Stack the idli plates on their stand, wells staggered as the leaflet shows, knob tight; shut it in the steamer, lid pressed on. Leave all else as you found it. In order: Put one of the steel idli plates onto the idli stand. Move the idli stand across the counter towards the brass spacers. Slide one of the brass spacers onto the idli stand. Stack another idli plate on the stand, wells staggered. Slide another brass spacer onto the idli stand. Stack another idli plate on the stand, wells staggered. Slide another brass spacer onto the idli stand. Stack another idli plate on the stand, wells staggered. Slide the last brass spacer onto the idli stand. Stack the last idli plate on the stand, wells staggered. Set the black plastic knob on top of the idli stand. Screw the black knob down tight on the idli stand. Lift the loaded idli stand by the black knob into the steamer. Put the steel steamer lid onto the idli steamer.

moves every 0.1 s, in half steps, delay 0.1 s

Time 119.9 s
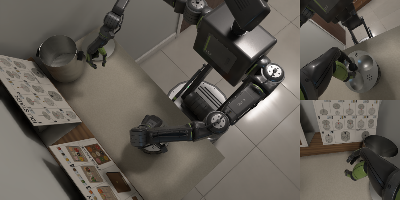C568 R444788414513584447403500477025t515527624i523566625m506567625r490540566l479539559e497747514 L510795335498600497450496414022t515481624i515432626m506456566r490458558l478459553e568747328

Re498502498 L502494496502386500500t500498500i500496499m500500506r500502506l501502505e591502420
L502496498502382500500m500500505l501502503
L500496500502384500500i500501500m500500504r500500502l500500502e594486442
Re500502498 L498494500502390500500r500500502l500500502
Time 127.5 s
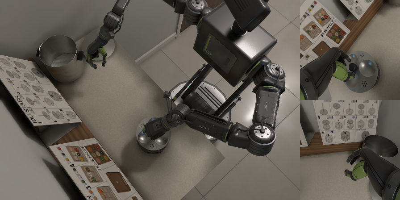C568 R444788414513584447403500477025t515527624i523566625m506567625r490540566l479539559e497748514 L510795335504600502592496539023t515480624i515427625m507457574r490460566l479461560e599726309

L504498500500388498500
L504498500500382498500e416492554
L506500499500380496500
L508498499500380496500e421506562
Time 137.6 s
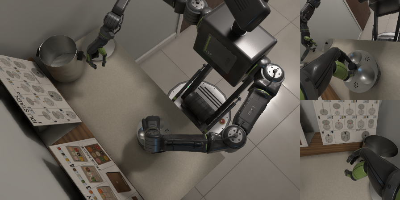C568 R444788413513584447403500477025t515527624i523566625m506567625r490540566l479539559e497747514 L511796337499600497489497401013t516473624i515434625m506455563r490457556l478459551e582747315

L508498501498584500500t501480494i503521493
L506498501498536498500
hold
L506498497t501481494i504520493
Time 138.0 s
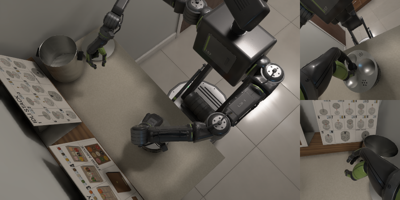C568 R444788414513584447403500477025t515527624i523566625m506567625r490540566l479539559e497747514 L511796337498600498444497417013t515473624i515435625m506455563r490457556l478459551e569747326

Lt501483495i503518494
Lt501492498i502508498
L504496498t500501500i499500500
Lt501503500i500498500
Re498502498 L504496500t501505500i500496500e498490502
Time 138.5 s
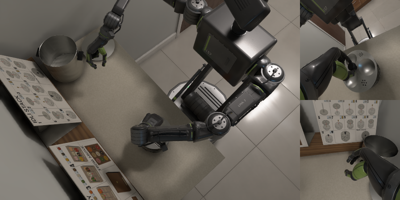C568 R444788414513584447403500477025t515527624i523566625m506567625r490540566l479539559e497747514 L512796337498600498444497417015t515474624i515433625m506455563r490457556l478459551e569747326

L502494502500464500500t500506500i500495499m500501504r500502502l500501501
L498494504500416500500t500504501i500495500m500501506r500502506l501502505
L500494502500390500500t500502500i500497500m500500507r500500505l500501504e584502427
L500494500502382500500m500500506r500501503l501501506
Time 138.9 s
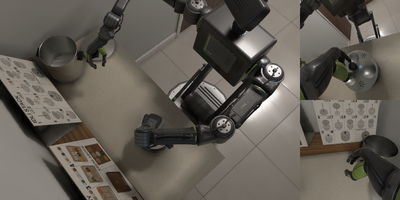C568 R444788414513584447403500477025t515527624i523566625m506567625r490540566l479539559e497747514 L511795337499600496470496405023t515480624i515428625m506456566r490459558l478460552e575746320

L500496500502384500500m500500505r500500502e590484443
L500496502502388500500m500500504r500500502l501501504
L500494502502396500500r500500502l500500502e571462469
L498494500502410502500r500500502e550450484
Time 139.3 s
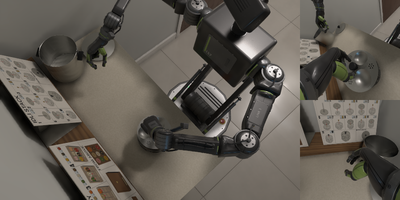C568 R445788413513584447403500477025t515527624i523566625m506567625r490540566l479539559e497748514 L511795337503600496553495416023t515480624i515426625m506456573r490459562l479461558e594743308

L500496498502418502500m500500501r500500502l500500501
L502500500500424500500r500500502
L502496500500428500500e502432516
L502496502502430500500
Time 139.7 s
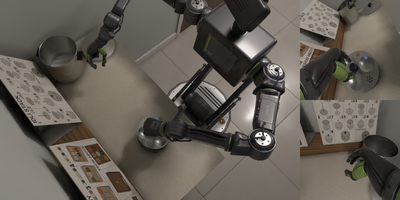C568 R444788413513584447403500477025t515527624i523566625m506567625r490540566l479539559e497748514 L510795337504600498593496465023t515480624i515426625m506456574r490459565l479461560e602731306

L504498500502430500500e491476511
L504500500500424498500e486524498
L503500496500418498500e472540499
L503498496500410500500
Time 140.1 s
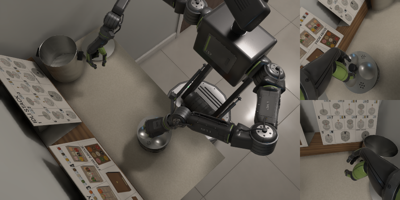C568 R444788414513584447403500477025t515527624i523566625m506567625r490540566l479539559e497748514 L511795337504600501598496518024t515480624i515426625m506456574r490459566l479461560e600726308

L504500498500396498500
L504498500500386498500
L506498499500382496500e416496554
L506498499500380496500
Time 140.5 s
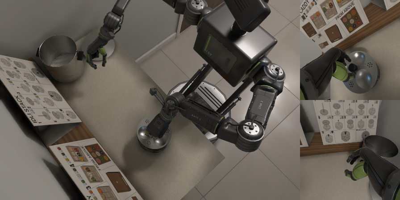C568 R444788413513584447403500477025t515527624i523566625m506567625r490540566l479539559e497748514 L510795336501600504559496581024t515480624i515426625m506456574r490459566l479461560e588727314

L508500499500380496500e421504564
L508500501500400496500e438504556
L506496501500446498500
hold
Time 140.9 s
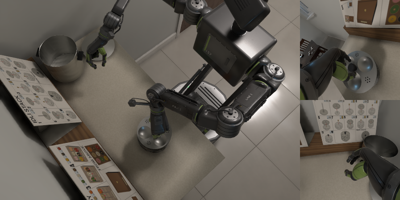C568 R444788414513584447403500477025t515527624i523566625m506567625r490540566l479539559e497748514 L511795336499600503479496598024t515480624i515426625m506456574r490459566l479461560e573728326

L506498501500498500500
hold
hold
hold
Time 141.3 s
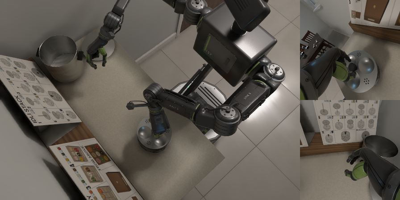C568 R445787413513584447403500477025t515527624i523566625m506567625r490540566l479539559e497748514 L512795336499600503471497596024t515480624i515426625m506456574r490459566l479461560e572728326

hold
L502498500
L502498500
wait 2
L504500502t500496500i500505500
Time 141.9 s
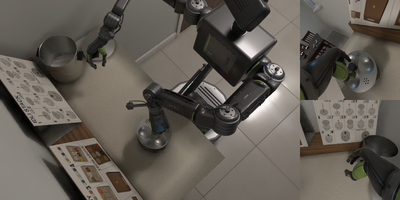C568 R444788414513584447403500477025t515527624i523566625m506567625r490540566l479539559e497748514 L511795336499600503472497596024t515480624i515426625m506456574r490459566l479461560e572728327

L506502501
L504502500i500505500
L504502500t500497500i500505500
Lt500497500i500505500
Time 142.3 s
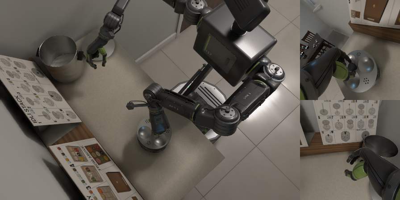C568 R444788414513584447403500477025t515527624i523566625m506567625r490540566l479539559e497748514 L511795336499600503472496596018t515477624i515431625m506456574r490459566l479461560e572728326

L504498500500508500500
L502498500500548500500t500496500i500505499
L500498498500594502500t501484496i502516495m500500497r500500498l500499498e548482462
L500496500500614502500t502474491i505527489r500500497l501500497
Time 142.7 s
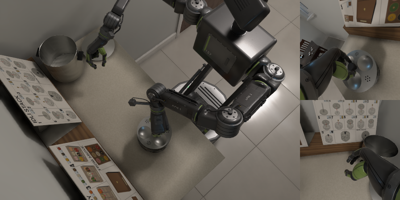C568 R444788414513584447403500477025t515527624i523566625m506567625r490540566l479539559e497748514 L511796336500600503497497600015t516475624i515433626m506456574r490459566l479461560e574728325

L500496500500618502500t502472490i505528488m500500497e574492447
L498496502500618504500t502471490i504529488m500500497r500500497l501499497
L498496502500616504500m500500497r500500497l501500497
L498494504500604502500t505470489i500529487m500500497e562508466
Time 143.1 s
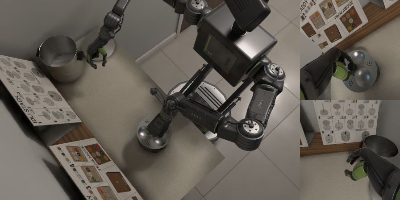C568 R445787413513584447403500477025t515527624i523566625m506567625r490540566l479539559e497748514 L511796336503600502576496565013t513474624i519436625m506456570r490459562l479460556e590726313

L500494504500590502500t506471490i502527489m500500497r500500497l500500498e544500481
L500494502502582504500t505475492i502524491m500500497l500500498
L500492502502578504500t504479493i504520493m500500497r500499497l500500498
L502494502500574504500t502483495i503517495m500500497l500499498
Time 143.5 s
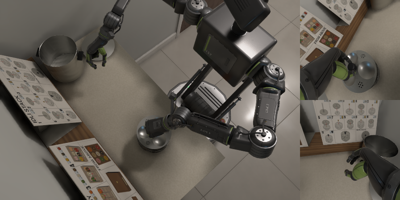C568 R444788414513584447403500477025t515527624i523566625m506567625r490540566l479539559e497748514 L511796337504600500600496503013t517474624i515435625m507456566r490460559l479460553e601729307

L502494502500572504500t500487496i502514496m500500497e499528494
L502494502500574502500t498490498i501511497m500499498r499499499
L502494502498576502500t498492498i502510497l500499499
L504494502500580502500t498489498i502512497r499499499
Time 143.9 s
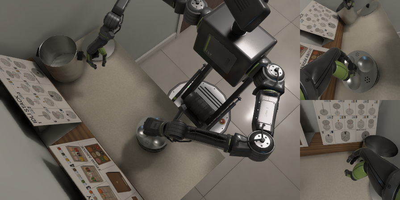C568 R444788413513584447403500477025t515527624i523566625m506567625r490540566l479539559e497748514 L510796337504600499590496456014t518474624i515435626m507456563r490459557l479459552e602736305

L506496501500590502500r500499499e448538518
Re498498498 L506496503498602502500t499486496i502515495
L506496503498610502500t499484496i503517495
L506498501500616502500r500499500
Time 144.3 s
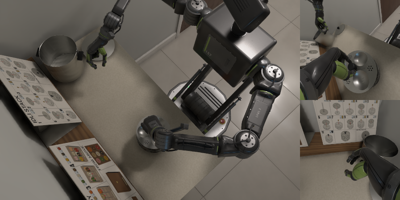C568 R444787413513584447403500477025t515527624i523566625m506567625r490540566l479539559e497749514 L511796338501600496532496405014t517474624i515435626m507455563r490458556l478459551e592744309

L508498501500618500500
L510498501498618500500t499485496i502516495
L508498503498584500500
L508498503498536498500t499486496i501514496
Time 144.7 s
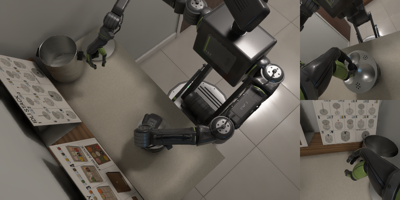C568 R444788414513584447403500477025t515527624i523566625m506567625r490540566l479539559e497748514 L511796338498600498451498413014t516474624i516435626m507455563r490457556l478459551e572747323

Lt499487497
Lt499490498i501510498
Lt501489497i502511497
L504498498498500500500i502512497
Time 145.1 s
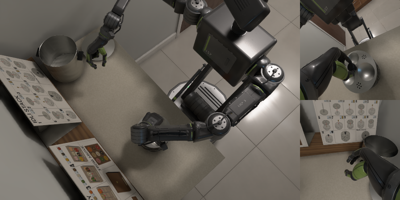C568 R444787413513584447403500477025t515527624i523566625m506567625r490540566l479539559e497748514 L512796338498600498444497417014t514474624i515434626m507455563r490457556l478459551e569747326

Lt501491498i502510497
L504496498t500497499i500504499
Lt500501500i500499500
L504494498t500504500i500497500
Re498502498 L504494500500494500500t500505500i500496500e500490500
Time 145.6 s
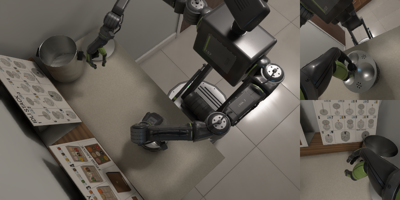C568 R444788414513584447403500477025t515527624i523566625m506567625r490540566l479539559e497748514 L512796338498600497444497417015t515474624i515433626m507455563r490457556l478459551e569747326

L498494504500456500500t500506500i500493499m500501505r500500503l501502502
L495494509500410500500t500503500i500495499m500500506r500503506l500502505
L497496506500386500500m500500506r500501504l500501504e582502428
L498496500502382500500m500500506r500502506l500501503
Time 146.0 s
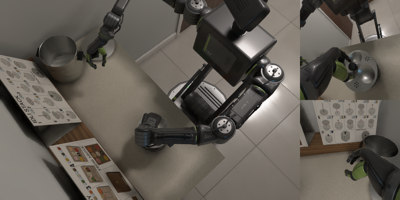C568 R444788414513584447403500477025t515527624i523566625m506567625r490540566l479539559e497748514 L511795339499600496474496403024t515480624i515427625m507456567r490458559l479460553e575746320

L500494500502384500500i500501500m500501505r500501505l500500502e586482445
Re500496498 L498494500502388500500r500502503
L500496502502400502500m500500502r500500502l501500502
L500494500500414504500l501501502
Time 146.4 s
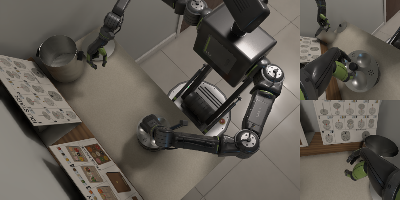C568 R445788413513584447403500477025t515527624i523566625m506567625r490540566l479539559e497748514 L510795338504600496557495418024t515480624i515427625m507457573r490460565l478461557e594742308

L502500500502420502500l500500502e528444499
L500496500502424500500l500500502
L502496500502428500500
L502496500500430500500e492448519
